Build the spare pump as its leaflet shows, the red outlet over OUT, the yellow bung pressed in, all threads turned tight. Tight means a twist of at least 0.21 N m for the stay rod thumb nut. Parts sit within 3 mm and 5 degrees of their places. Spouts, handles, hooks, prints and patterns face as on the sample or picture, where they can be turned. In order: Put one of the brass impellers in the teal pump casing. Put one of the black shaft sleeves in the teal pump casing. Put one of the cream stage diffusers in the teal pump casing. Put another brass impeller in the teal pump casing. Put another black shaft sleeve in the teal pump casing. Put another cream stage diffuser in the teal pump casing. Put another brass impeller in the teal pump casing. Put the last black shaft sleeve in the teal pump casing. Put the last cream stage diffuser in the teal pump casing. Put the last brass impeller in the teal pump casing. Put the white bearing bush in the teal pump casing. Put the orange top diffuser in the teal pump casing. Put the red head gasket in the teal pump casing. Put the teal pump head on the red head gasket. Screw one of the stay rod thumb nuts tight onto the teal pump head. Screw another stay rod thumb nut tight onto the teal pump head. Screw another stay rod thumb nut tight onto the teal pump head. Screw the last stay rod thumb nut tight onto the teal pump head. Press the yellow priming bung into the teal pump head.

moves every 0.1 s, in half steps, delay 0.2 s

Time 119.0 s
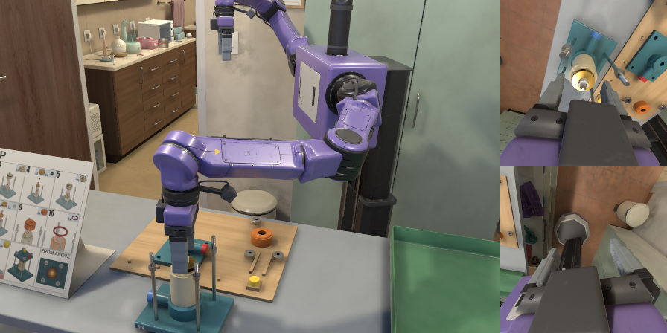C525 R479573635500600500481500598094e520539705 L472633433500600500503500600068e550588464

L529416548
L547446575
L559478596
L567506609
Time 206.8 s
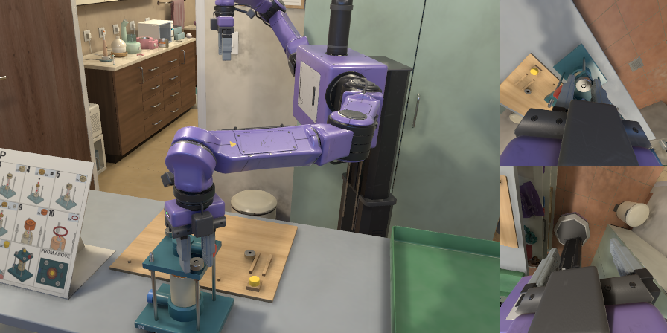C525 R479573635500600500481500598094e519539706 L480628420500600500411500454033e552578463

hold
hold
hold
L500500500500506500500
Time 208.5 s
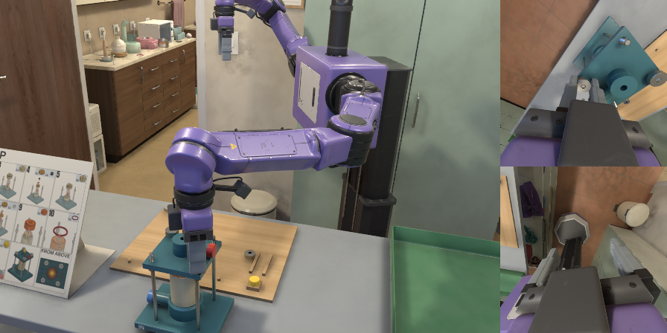C525 R479573635500600500481500598094e519539705 L480628420500600500497500600025e551581463

L500500500500636500500
Re499500502 L500500500500636500500e500510500
L500500500499638502500
L500500500499638502500
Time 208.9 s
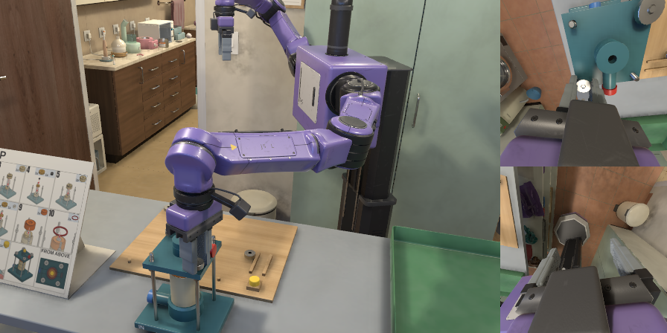C525 R479573635500600500481500598094e519539706 L480628420500600500573500569025e551582463

L500500500500638500500
L500500500500638500500e500510503
L500500500500638500500
L500500500500636500500
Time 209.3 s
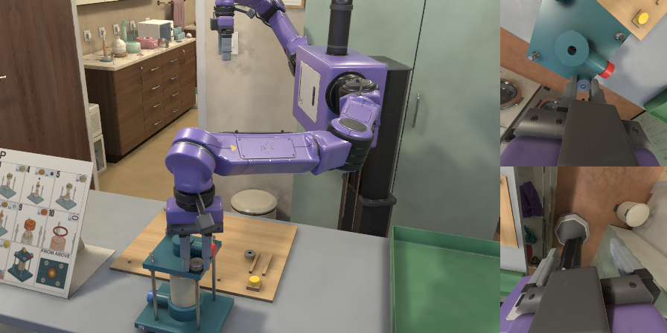C525 R479573635500600500481500598094e519539706 L480628420500600500600500491025e551583463

L500500500500636500500
L500500500500638500500e500508503
L500500500500630500500
L500500500500590500500
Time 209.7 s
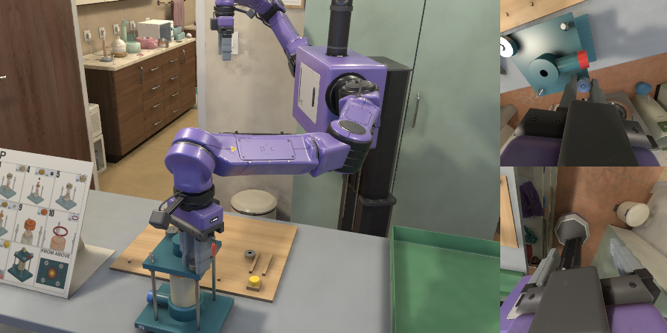C525 R479573635500600500481500598094e519540705 L480628420500600500560500420025e551584463

L500500500500546500500
hold
hold
hold
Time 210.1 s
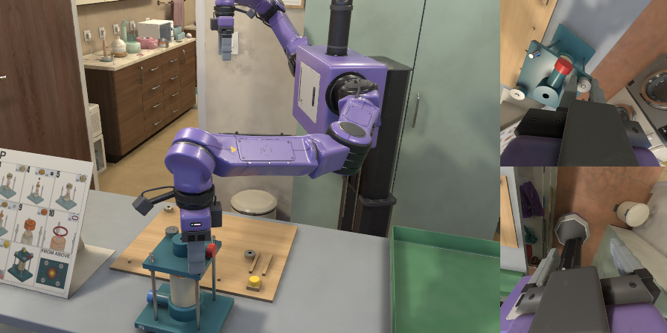C525 R479573635500600500481500598094e519539706 L480628420500600500514500401025e551585463

L500500500500500500510
L500500500500500500508
hold
hold
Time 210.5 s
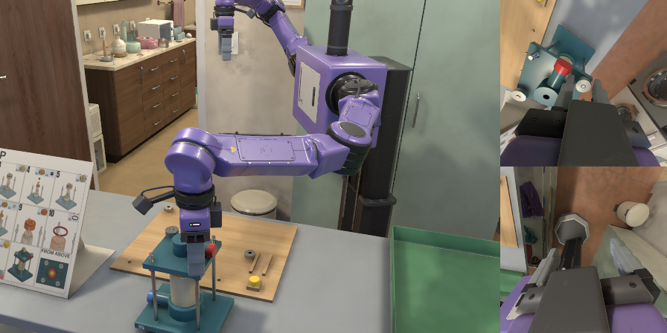C525 R479573635500600500481500598094e519539706 L480628420500600500513500401035e551585463

L500498500500492500500
L500498500500454500500
L500500500500408500500e502500501
L502500501500376500500
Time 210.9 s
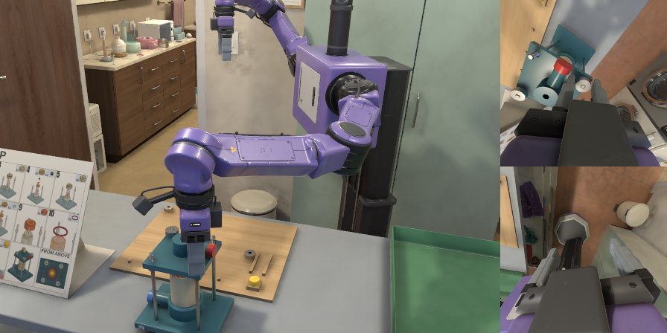C525 R479573635500600500481500598094e519539706 L480628420500600500521500402033e550585463

L502502501500366500500
L500500500500362500500
L500500500500362500500e504494501
L500498500500362500500
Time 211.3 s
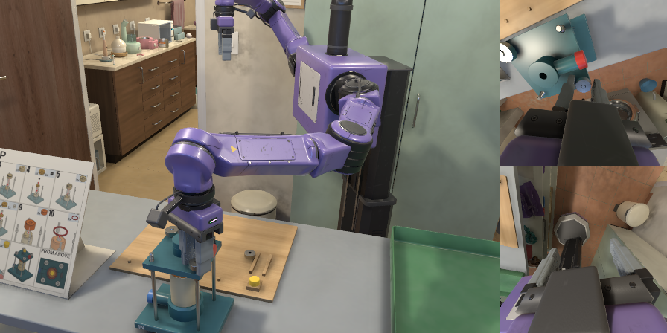C525 R479573635500600500481500598094e519539706 L480628420500600500584500446033e551584463

L500498500500362500500
L500498500500362500500e502498501
L500500500500362500500
L500500500500364500500
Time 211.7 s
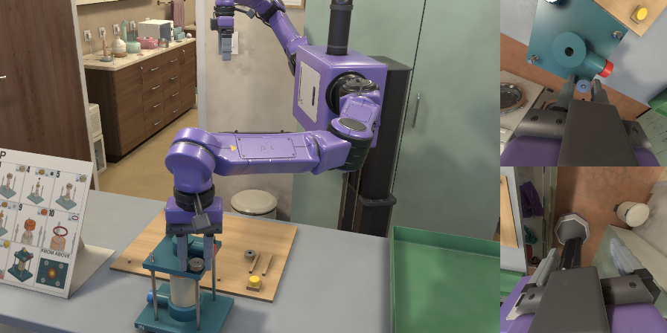C525 R479573635500600500481500598094e519539706 L480628420500600500596500527033e551582463

L500500500500362500500
L500500500500362500500
L502500501500362500500e502496501
L502500501500362500500
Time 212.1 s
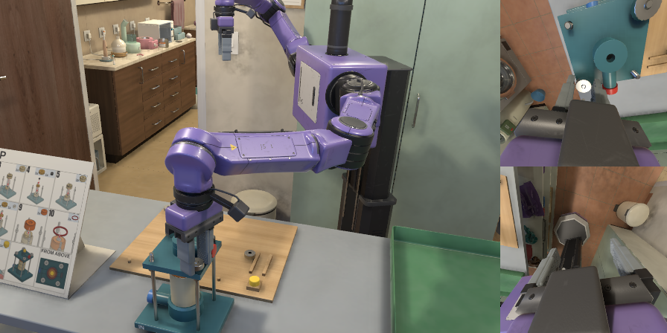C525 R479573635500600500481500598094e519539706 L480628420500600500544500590033e551581463

L500500500500362500500
L500498500502362501500
L500500500502364501500e501496498
L500500500502364501500
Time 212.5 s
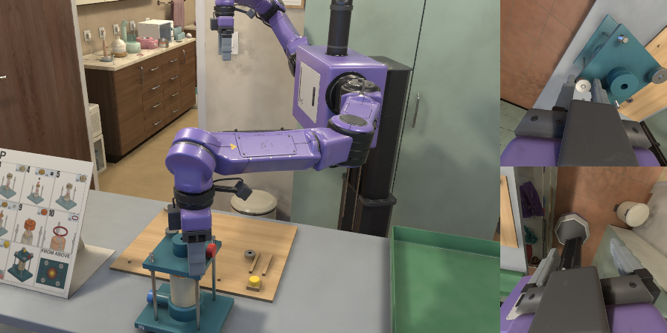C525 R479573635500600500481500598094e519539706 L480628420500600500461500592033e552580463

L500500500500362500500
L500498500500362500500e501496498
L502500501500362500500
L502500501500362500500
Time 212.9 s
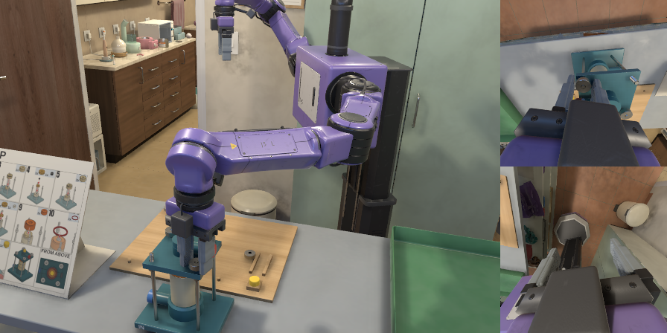C525 R479573635500600500481500598094e519539706 L480628420500600500405500532033e552579463

L500500500500362500500
L500498500502362501500e503498500
L500500500502370501500
L500500500500410500500
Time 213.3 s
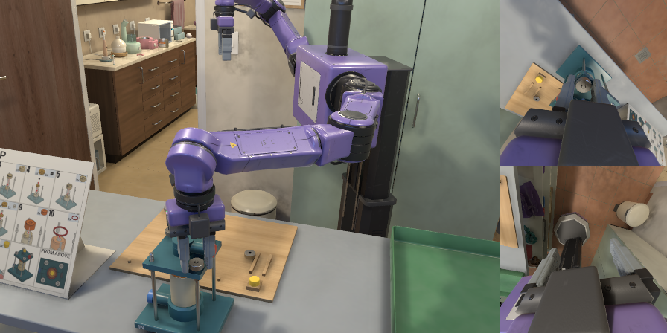C525 R479573635500600500481500598094e519539706 L480628420500600500413500451033e552578463

L500500500500454500500
hold
hold
hold
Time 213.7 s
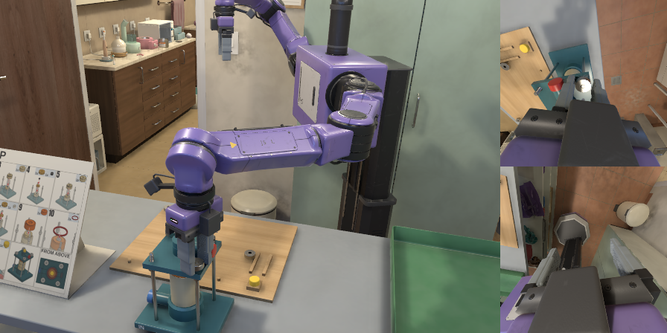C525 R479573635500600500481500598094e519539706 L480628420500600500440500420033e552578463

L500500500500502500467
hold
hold
hold
L500500500500508500500
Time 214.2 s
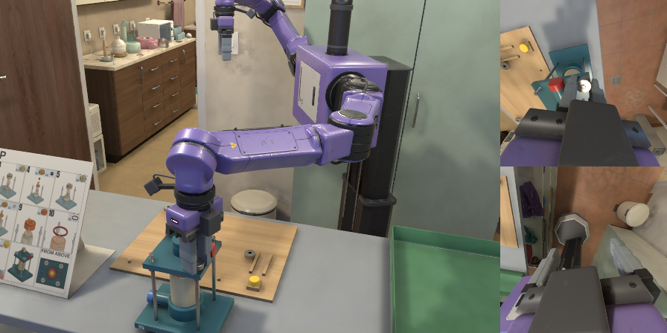C525 R479573635500600500481500598094e519539706 L480628420500600500439500421025e552578463

L500500500500546500500
L500500500500592500500
L500500500500624500500e500508500
L500500500498634499500
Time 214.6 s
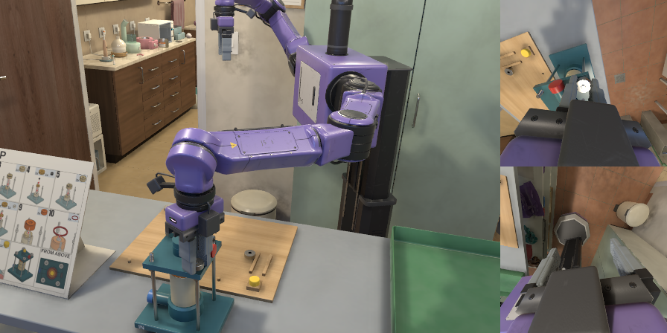C525 R479573635500600500481500598094e519539706 L480628420500600500422500438025e552578463

L500500500498636499500
L500500500500638500500
L500500500500638500500e498508499
L500500500500638500500
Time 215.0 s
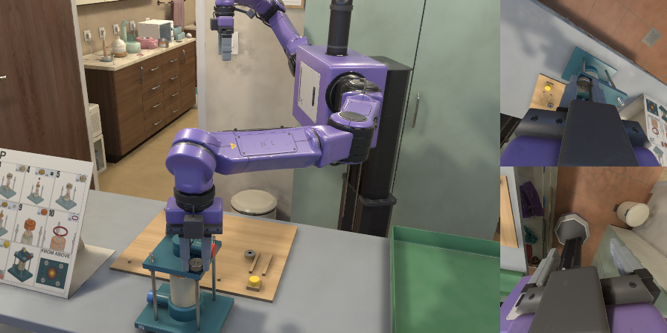C525 R479573635500600500481500598094e519539706 L480628420500600500401500516025e552579463

L500500500500638500500
L500500500499638502500
Re499500502 L500500500499638502500e500510500
L500500500499638502500
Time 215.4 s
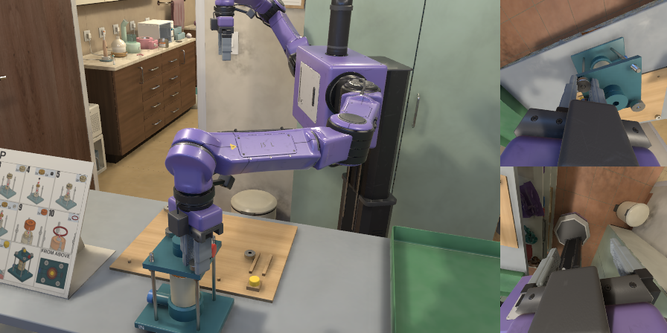C525 R479573635500600500481500598094e519539706 L480628420500600500447500585025e551580463

L500500500500638500500
L500500500499638502500
L500500500499636502500e502508501
L500500500499636502500
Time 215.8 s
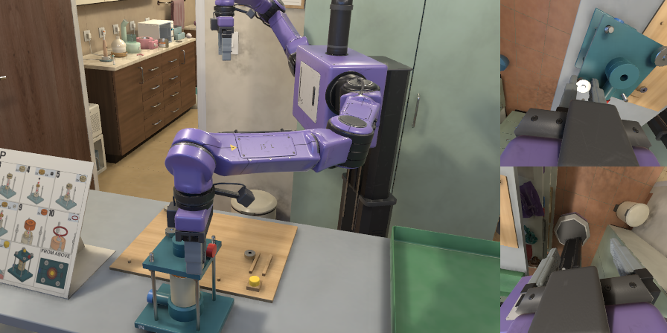C525 R479573635500600500481500598094e519539706 L480628420500600500528500596025e551581463

L500500500499638502500
L500500500499638502500
L500500500499638502500e500508500
L500500500499638502500
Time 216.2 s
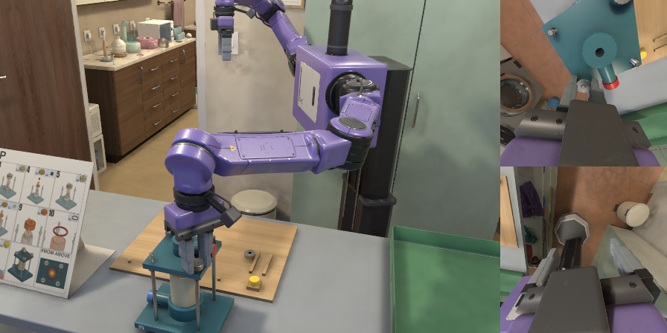C525 R479573635500600500481500598094e519539706 L480628420500600500590500543025e551582463

L500500500499638502500
L500500500499638502500e498510499
L500500500499638502500
L500500500500638500500
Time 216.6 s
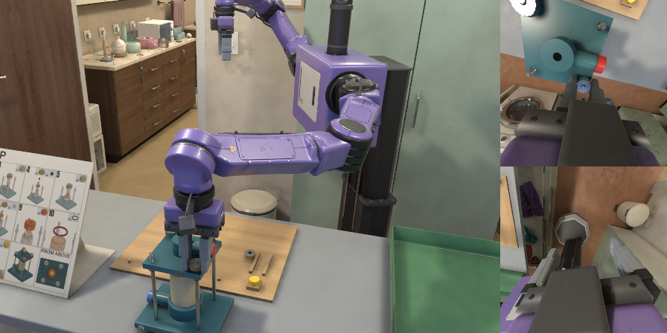C525 R479573635500600500481500598094e519539706 L480628420500600500592500461025e551583463

L500500500500638500500
L500500500500630500500e499508502
L500500500500590500500
L500500500500546500500
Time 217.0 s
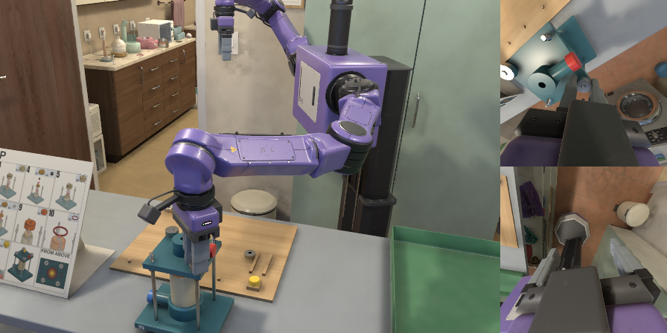C525 R479573635500600500481500598094e519539706 L480628420500600500533500405025e551585463

hold
hold
hold
L500500500500500500510
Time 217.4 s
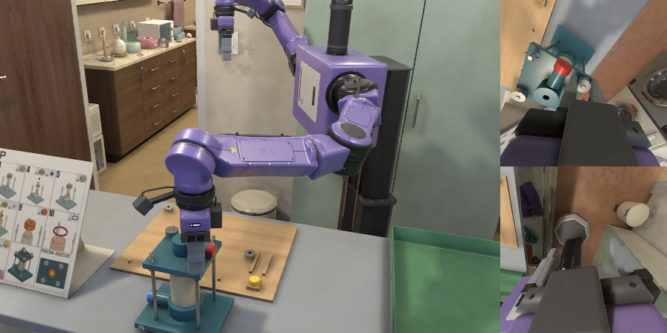C525 R479573635500600500481500598094e519539706 L480628420500600500513500401025e551585463

L500500500500500500508
hold
hold
L500498500500492500500
L500498500500452500500
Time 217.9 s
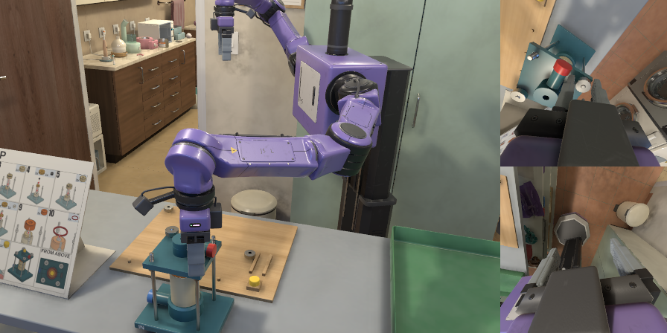C525 R479573635500600500481500598094e519539706 L480628420500600500513500401033e551585463

L500498500500408500500
L500500500500374500500e500496500
L502500501500364500500
L502500501500360500500
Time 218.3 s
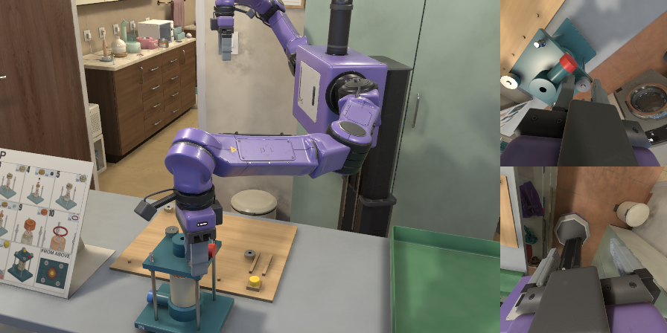C525 R479573635500600500481500598094e519539706 L480628420500600500555500416033e551584463

L500500500500360500500
L500500500500360500500e502498501
L500500500500362500500
L500500500500362500500
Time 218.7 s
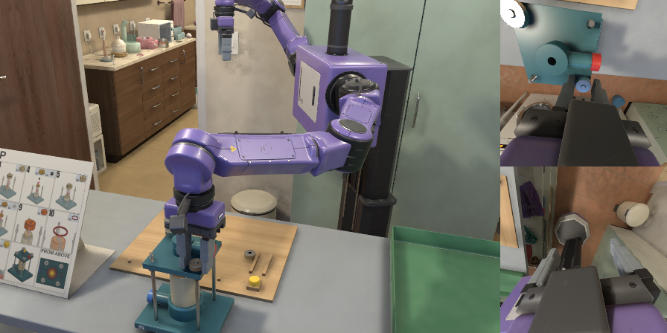C525 R479573635500600500481500598094e519539706 L480628420500600500599500487033e551583463

L500500500500360500500
L500498500500360500500
L502498501500360500500e504496501
L502500501500360500500
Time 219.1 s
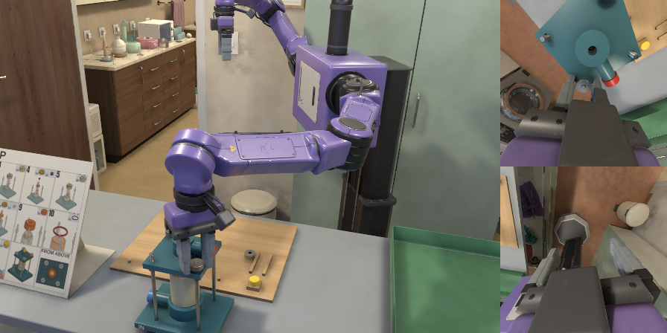C525 R479573635500600500481500598094e519539706 L480628420500600500575500566033e551582463

L500500500500360500500
L500500500500362500500
L500500500500362500500e501496498
Re504496498 L500500500500360500500
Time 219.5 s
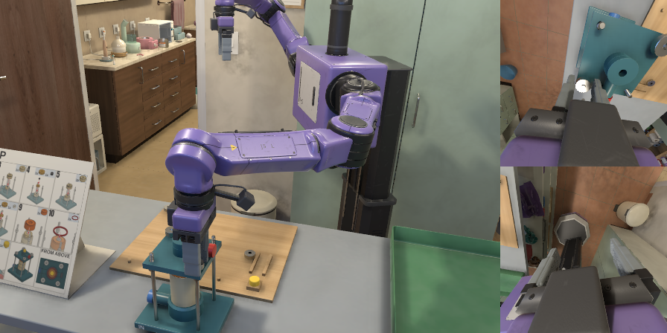C525 R479573635500600500481500598094e519539706 L480628420500600500499500600033e552581463

L499498502502360501500
L499498502502360501500e501496498
L500500500500360500500
L500500500500362500500
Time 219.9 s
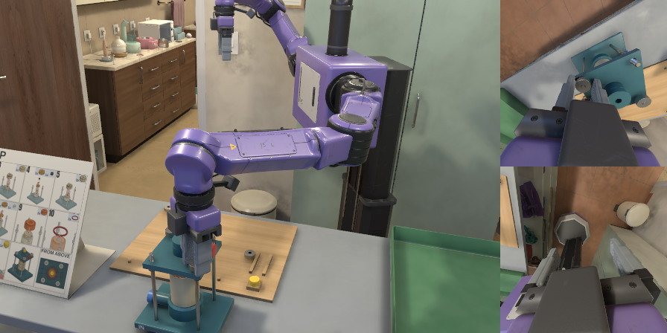C525 R479573635500600500481500598094e520539705 L480628420500600500424500565033e552580463

L500500500500368500500
L502500501500408500500
hold
L500500500500486500500
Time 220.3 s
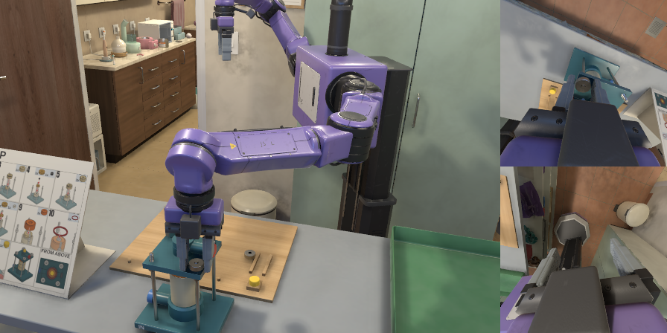C525 R479573635500600500481500598094e520539705 L480628420500600500400500493033e552578463

hold
hold
L500498500500500500467
hold
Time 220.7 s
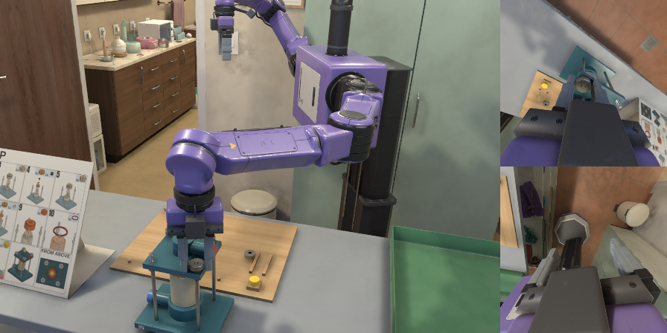C525 R479573635500600500481500598094e520539705 L480628420500600500401500486033e552578463

hold
hold
L500498500500508500500
L500498500500544500500e503508500
L500498500500586500500
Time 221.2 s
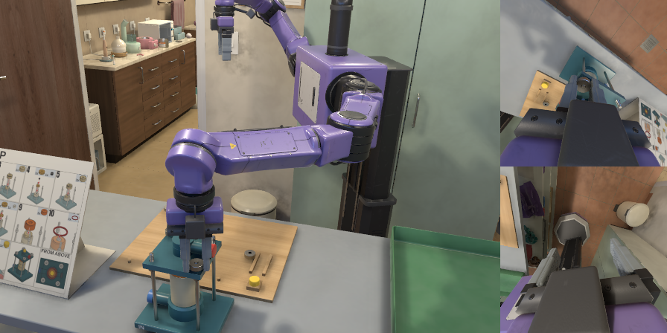C525 R479573635500600500481500598094e520539705 L480628420500600500401500487025e552578463

L500498500500616500500
L500498500500626500500
L500498500500626500500e501508498
L500498500500628500500
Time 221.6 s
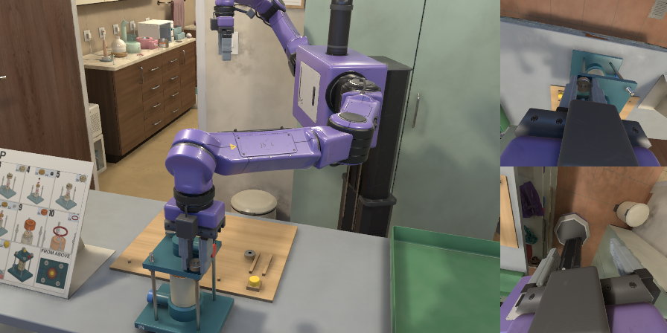C525 R479573635500600500481500598094e520539705 L480628420500600500411500546025e552579463

L500498500500628500500
L500498500500628500500
Re499500502 L500498500500628500500e500508500
L500498500500628500500
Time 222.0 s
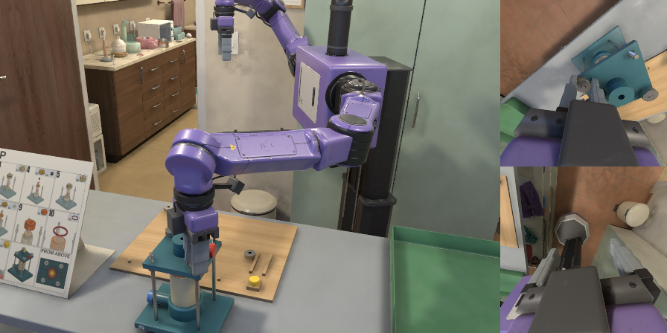C525 R479573635500600500481500598094e520539705 L480628420500600500470500595025e552580463

L500498500500628500500
L500498500500628500500
L500498500500628500500e500508503
L500498500500628500500
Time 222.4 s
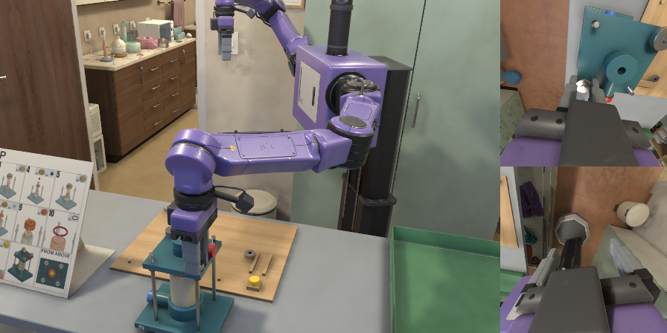C525 R479573635500600500481500598094e519539706 L480628420500600500546500589025e551581463

L500498500500628500500
L500498500500628500500
Re499500502 L500498500500628500500e500508500
L500498500500624500500
